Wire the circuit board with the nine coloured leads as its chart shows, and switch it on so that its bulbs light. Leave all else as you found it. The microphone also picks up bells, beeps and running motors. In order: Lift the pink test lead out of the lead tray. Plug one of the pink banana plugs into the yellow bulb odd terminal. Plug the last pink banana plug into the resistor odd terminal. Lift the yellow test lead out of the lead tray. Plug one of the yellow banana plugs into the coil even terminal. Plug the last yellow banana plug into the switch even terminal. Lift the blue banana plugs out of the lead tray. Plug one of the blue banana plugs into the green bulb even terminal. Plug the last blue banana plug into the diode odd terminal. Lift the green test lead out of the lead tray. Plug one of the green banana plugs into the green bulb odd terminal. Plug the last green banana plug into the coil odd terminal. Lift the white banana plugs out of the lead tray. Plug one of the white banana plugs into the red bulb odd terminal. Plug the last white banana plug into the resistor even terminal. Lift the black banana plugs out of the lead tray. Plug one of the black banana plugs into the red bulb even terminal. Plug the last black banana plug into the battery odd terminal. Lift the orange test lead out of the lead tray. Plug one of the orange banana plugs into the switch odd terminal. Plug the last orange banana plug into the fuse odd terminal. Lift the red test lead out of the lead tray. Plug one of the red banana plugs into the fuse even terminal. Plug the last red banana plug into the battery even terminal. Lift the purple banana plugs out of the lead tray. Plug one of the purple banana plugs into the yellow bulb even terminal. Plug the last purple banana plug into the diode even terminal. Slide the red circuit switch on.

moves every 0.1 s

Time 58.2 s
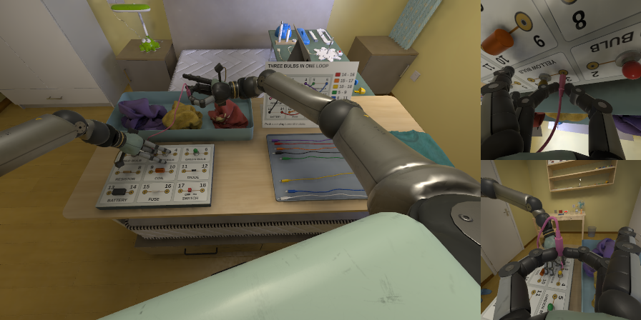C554 R454602390403499476476501597006t500486629i523591638m500510631r477591638e561579335 L407655374532586539415508552004t500513644i523421645m500492646r477423645e377562275 E481554

L500509497
L500510497
L500512496
L500514496
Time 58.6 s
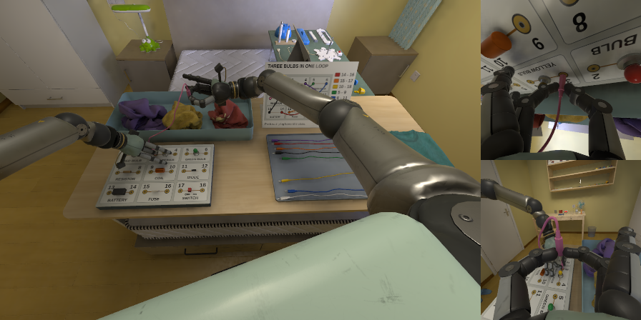C554 R454601390403499476476500597006t500486629i523591638m500510631r477591638e560579336 L407657374533586540415508552004t500513644i523421645m500491646r477423645e377563275 E481554

L499513496
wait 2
L500508496t500489495m500518491
L500506497t500500501m500501500
L500502497t500501500m500500501
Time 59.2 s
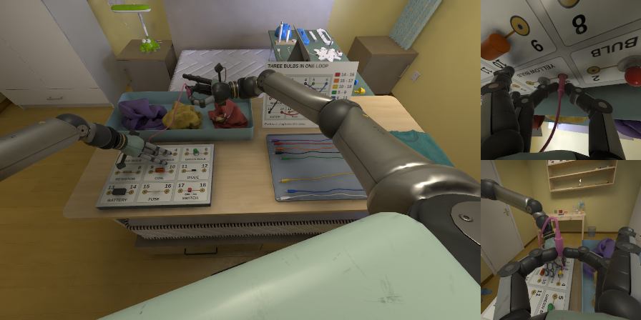C554 R454602390403499476476501597006t500486629i523591638m500510631r477591638e560579336 L407657374533586540415508552004t500513643i523421645m500491646r477423645e377563275 E481554

L500497497m500501500
L499487496t500501499m500500499
R501498496 L498477493m500500499
R499498489 L493468485t500505500i500498499m500496499r500498499
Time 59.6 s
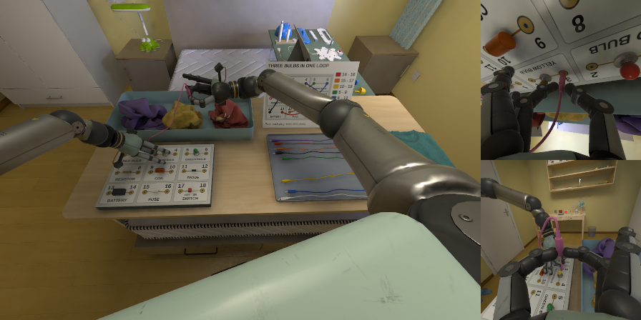C554 R454601390403499476476501597006t500486629i523591638m500510631r477591638e561579335 L407652372532586539415508552008t500515643i523421645m500489646r477423645e375560273 E481554

R496498481 L488462478t500507501i500488493m500492500r500487493
R492499470 L484462472t500506501i500486492r500483490
R489499461501500500500e520516490 L483462469t500503501i500486492r500484490
R488500454 L483462464i500488492r500487491
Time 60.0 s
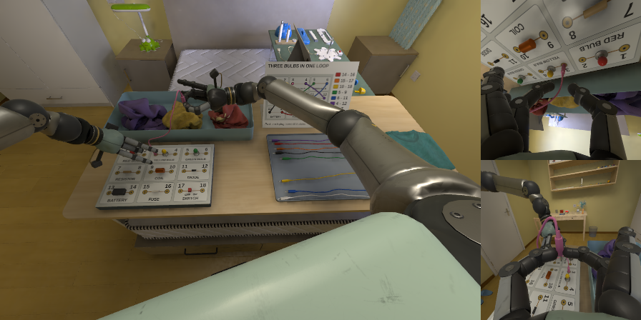C554 R451601381403499476476501597006t500486629i523591638m500510630r477591638e569586331 L401639363532586539415508552020t500520644i523410639m500482646r477410639e366552260 E481554

R488499451500500500500 L488463462500502500500i500490492m500499500r500491493e482480465
R487500451500500499500 L501465464500503500500r500494495
R487499454 L516467467500504501500
R487500453 L530467469501506502500i500497498r500496496
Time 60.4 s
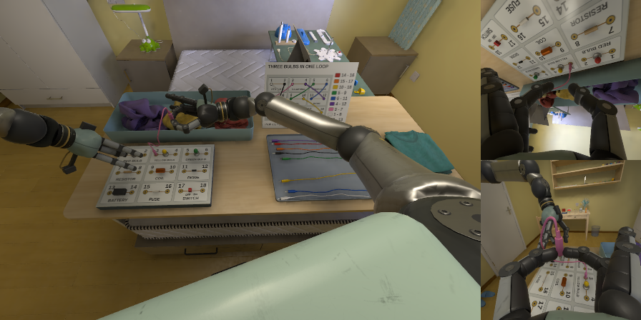C554 R444602358403500476476500597006t500486629i523591638m500510630r477591638e576594326 L400622346533586539417507555022t500521645i523401633m500481646r477400632e359545246 E481554

R487500452 L538466469501507502500
R488500453 L542464469501508502500i500496496
R489499458e502510493 L542465469501508502500i500497498
R492499467 L540468470501507502500e501486496
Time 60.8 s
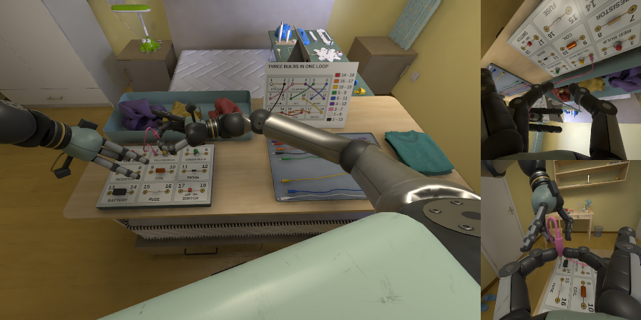C554 R438602341403500476476500597006t500486629i523591638m500510630r477591638e578600321 L414609334533586538422503563022t500521645i523399630m500481646r477400631e357541239 E481554

R495499478 L536471474501506501500e503485499
R497499489 L528477480500505501500
R500500496 L519484486500504501500
L510492493
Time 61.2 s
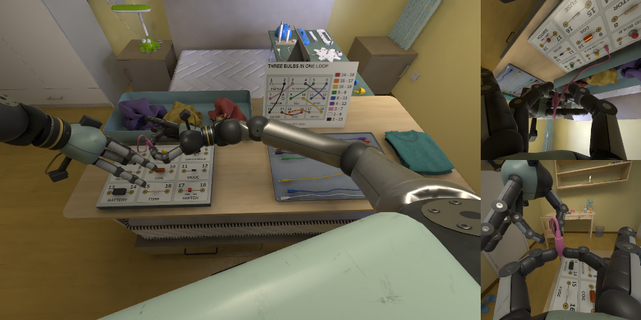C554 R436602333403500476476500597006t500486629i523591638m500510630r477591638e578601321 L427597324534587536427500569022t500521645i523398630m500481646r477400631e358535238 E481554

L504497497
hold
hold
hold
hold
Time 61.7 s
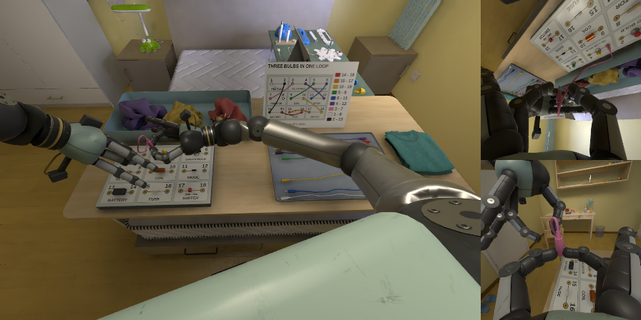C554 R436602333403500476476500597006t500486629i523591638m500510630r477591638e578601320 L428597323534587536428500569022t500521645i523399630m500481646r477400631e358535238 E481554

hold
R502500500
hold
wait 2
L502498502500505500500t500503500m500497500
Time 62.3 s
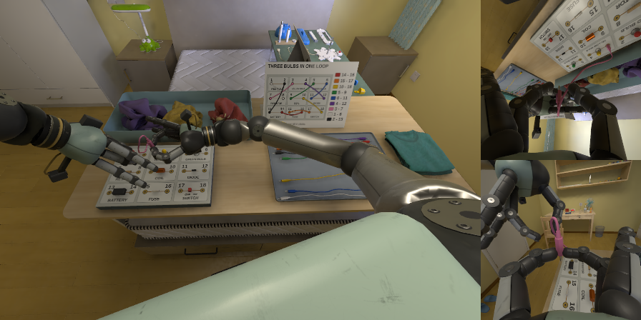C554 R436602333403500476476500597006t500486629i523591638m500510630r477591638e578601320 L428597323534587536428500569022t500521645i523399630m500481646r477400631e358535238 E481554

L503497505500511500500
L505496510500518500500
L507495513500524500500t500501500
L510495515500526500500
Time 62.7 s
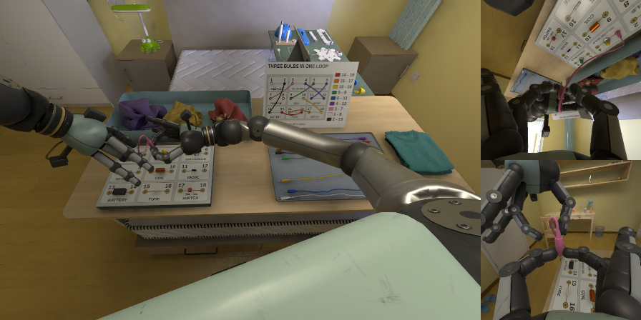C554 R436602333403500476476500597006t500486629i523591638m500510630r477591638e578601320 L430595327542587526448500585028t500524645i523399630m500478646r477400631e360534244 E481554

R501499499t500503498m500496498 L513496515501524499500
L513498510501517499500e511492522
L510499505501509499500
L505498501501503500500
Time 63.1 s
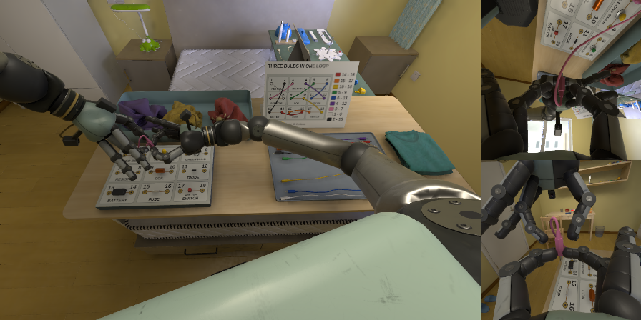C554 R436602333403500476476500597006t500486629i523591638m500510630r477591638e578601320 L435594331549586514472500596028t500524645i523399630m500478646r477400631e364531253 E481554

hold
hold
hold
L504500501t500499500m500501500r500497498
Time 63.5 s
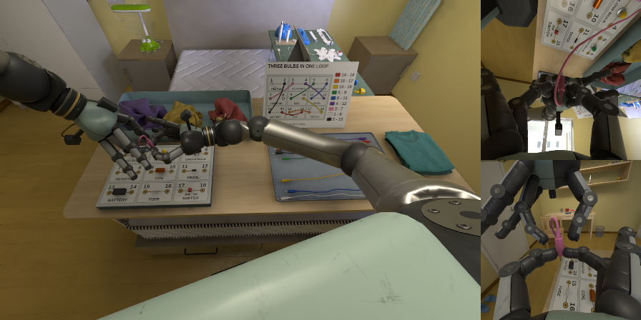C554 R436602333403500476476500597006t500486629i523591638m500510630r477591638e578601320 L435594332549586514472500596028t500524645i523399630m500478646r477400631e365531254 E481554

L507501502500500501500t500495500m500505500
L506501501
L504500500t500495500m500505500
L502499499t500495500m500505500
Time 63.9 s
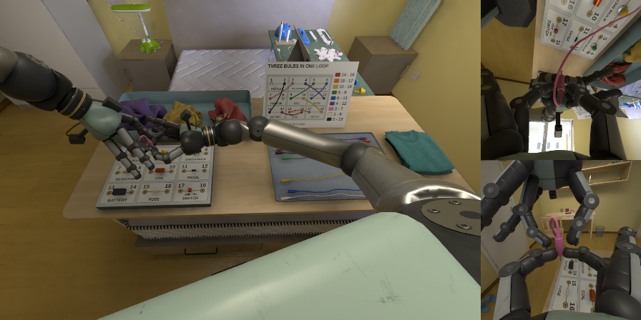C554 R436602333403500476476500597006t500486629i523591638m500510630r477591638e578601320 L437595332548586514472500596020t500520645i523399630m500482646r477398629e365531255 E481554

Lt500495500m500505500
Lt500495500m500505500
Lt500495500m500505500
Lt500495500m500505500
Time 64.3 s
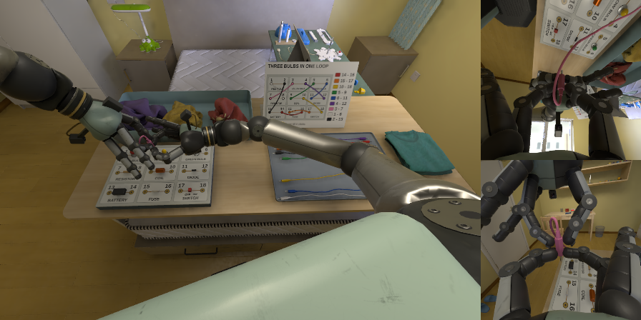C554 R436602333403500476476500597006t500486629i523591638m500510630r477591638e578601320 L437595332548586514472500596010t500515645i523399630m500487646r477398629e366531255 E481554

Lt500499500m500501500
Lt500492496i500501500m500513494r500502502
Lt500484492i500503503m500526486r500506505
Rm500497499 Lt500477488i500506505m500534479
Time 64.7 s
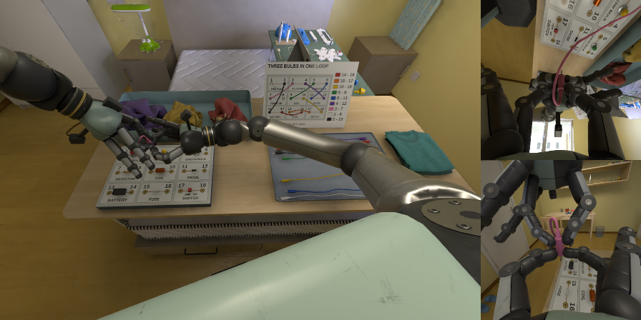C554 R436602333403500476476500597006t500486629i523591638m500510630r477591638e578601320 L437595332548586514472500596005t500512644i523401633m500489646r477399631e365531255 E481554

Rt500501500m500499500 Li500506505r500506505
Rt500499500m500500499 Li500507505r500506505
Rm500500499 Lr500507505
Rt500499500m500501500 Li500504503r500507505
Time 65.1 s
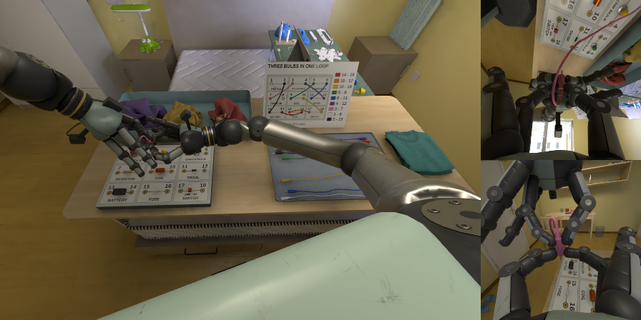C554 R436602333403500476476500597008t500485629i523591638m500512630r477591638e578601320 L437595332548586514472500596004t500512644i523410640m500490646r477407637e365531255 E481554

Rt500498500m500501500
Rt500496500m500503500 Li500499499r500505503
Rt500495500m500505500
Rt500497500i500501499r500501499
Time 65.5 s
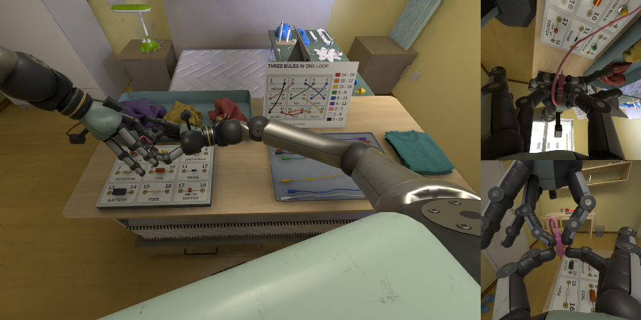C554 R436602333403500476476500597014t500482629i523591638m500514630r477591638e578601320 L437595332548586514472500596004t500512644i523412640m500490646r477413641e365531255 E481554

Ri500506495r500506495 Li500503501r500504502
R502499499i500507494r500507494 Li500504502
R506499500i500509493r500509493 Li500505503r500504502
R512500502501500500500i500507495r500507495 Li500506503r500504502
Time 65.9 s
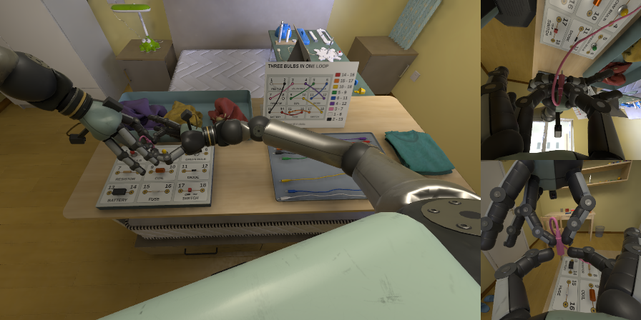C554 R437602333403500476476500597018t500481629i523598633m500517631r477598633e579601320 L437595332548586514472500596004t500512644i523415642m500490646r477417643e366531255 E481554

R522502505503500499500
R531502508506500498500r500502498
R534501510513499497500i500502498 Li500503501r500502501
R534500511521498496500 L500500499
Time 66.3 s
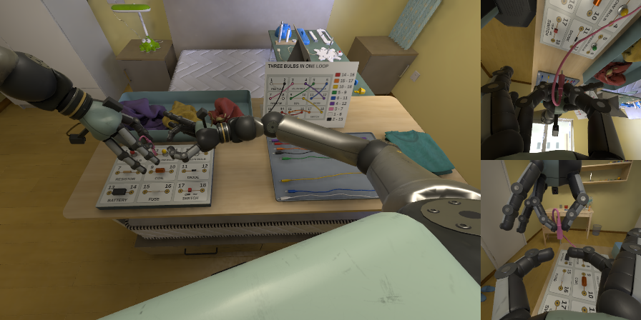C554 R449603337403505476475491596019t500481629i523600631m500517631r477601631e588596319 L437595332548586514472500596004t500512644i523420644m500490646r477420644e365531255 E481554

R535499512528496493500r500503497 L493503501499498500500
R536499513533494492500 L483508503499494501500
R537498514535492491500 L469514507499490502500
R537498514535490491500e516459507 L457520509498486502500
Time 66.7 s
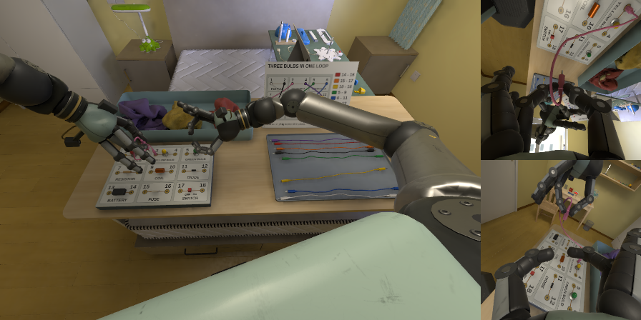C554 R462603342406524476467457584019t500481629i523601631m500517631r477601631e599581321 L432597334546587516467501594004t500512644i523422645m500490646r477421645e364532254 E481554

R536498514534487491500 L452522510498484501500
R536499514534485491500 L452523511499484501500
R535499513532484491500 L450524512499484502500
R534499512529484491500 L450525511499483502500
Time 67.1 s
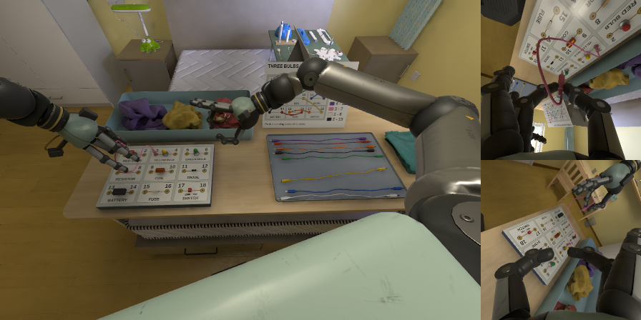C554 R480604349417551477444427540019t500481629i523601631m500517631r477601631e604566322 L409609340540589524444502583004t500512644i523422645m500490646r477421645e361538250 E482554

R534503510528482490500 L449524511499482501500e497509496
R535507506529479490500 L448525511500482501500
R534512501527477490500 L449524512500483501500
R535516498526475489500 L451526511500483500500
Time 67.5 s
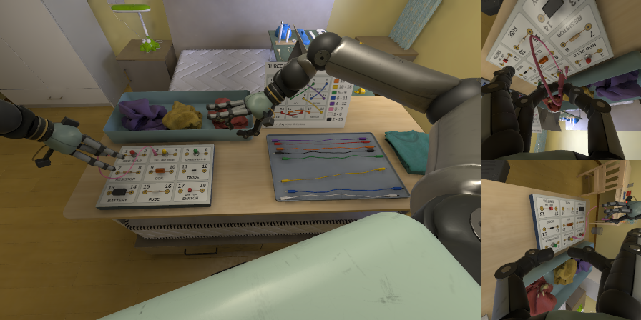C554 R496607352432570480430429490019t500481629i523601631m500517631r477601631e606558322 L386620346531589532424503565004t500512644i523422645m500490646r477421645e360542248 E481554

R534518496525474489500 L460529509501486500500
R534519495523473489500 L471534506501490500500
R533519495521473488500 L485536503501495500500
R532518495519473488500e498489502 L495537500501498501500
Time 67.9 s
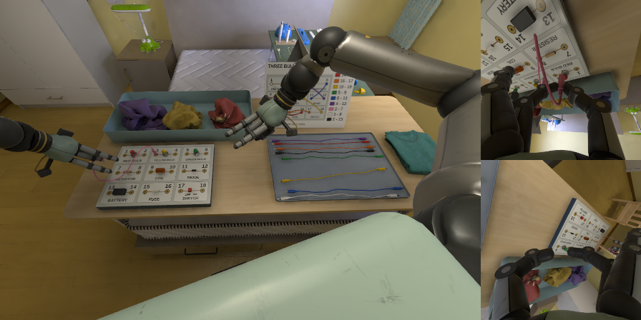C554 R511616351452586484434453441019t500481629i523601631m500517631r477601631e607553321 L373634350527589537415503553004t500512644i523422645m500490646r477421645e360549249 E481554

R532519495517471488500e497482502 L500535499
R533520495515469487500e496477503 L501530499
R534520495514468487500e494477503 L501521499500500500500e504508507
R533521494512469487500e493478503 L501512499
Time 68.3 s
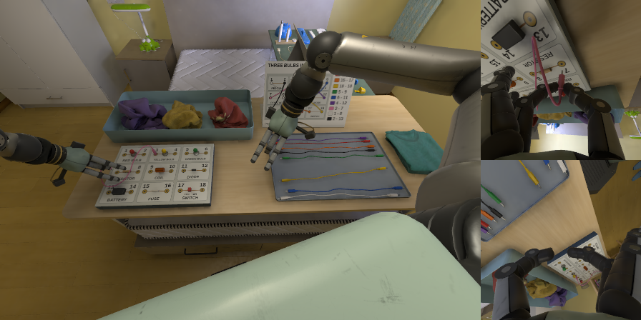C554 R526624349475596489463480409019t500481629i523601631m500517631r477601631e607544321 L373647350526589537415503553004t500512644i523422645m500490646r477421645e361555251 E481554

R529526494509474488500e493481504 L501504499
R525532493506479490500e493494505
R520536492504485493500e496507504
R517540491502489495500e495512505
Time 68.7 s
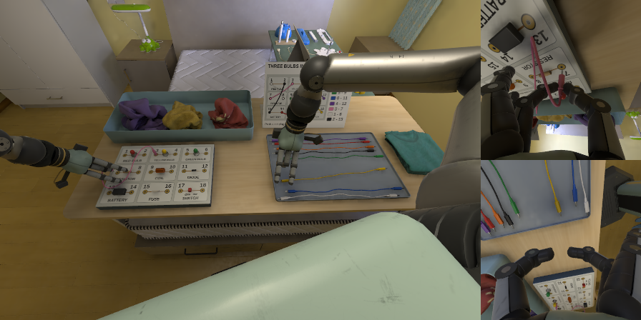C554 R537638346492599493493493401019t500481629i523601631m500517631r477601631e606542322 L373649350526589537415503553004t500512644i523422645m500490646r477421645e361555252 E481554

R516541492502491496500e496518504
R514539492502491496500e497520504
R511531493502493497500 L501499499
R507519496501496498500
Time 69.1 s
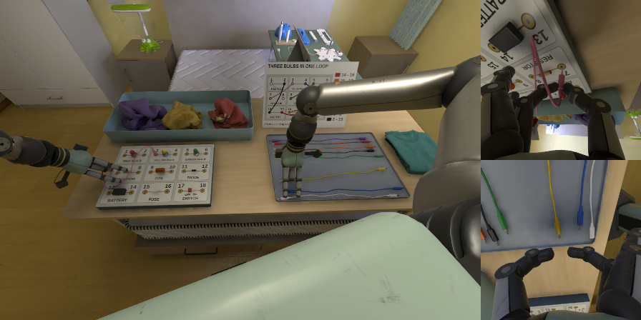C554 R543655343499600495505495400019t500481629i523601631m500517631r477601631e605549323 L373649350526589537415503553004t500512644i523422645m500490646r477421645e361555252 E481554

R504509497
hold
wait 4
R500499499
hold
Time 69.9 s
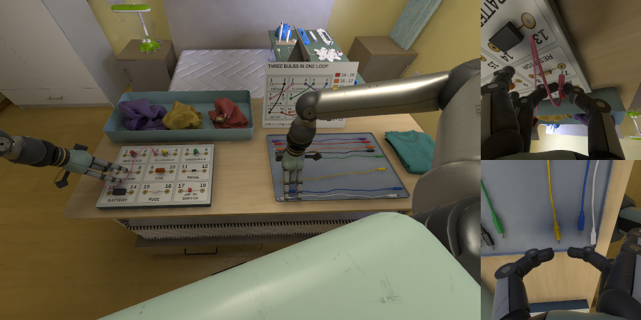C554 R544657343500600495506495400019t500481629i523601631m500517631r477601631e604550323 L373649350526589537415503553004t500512644i523422645m500490646r477421645e361555252 E481554

hold
L501503499
L502507499499499499500
L502508500
L502505502
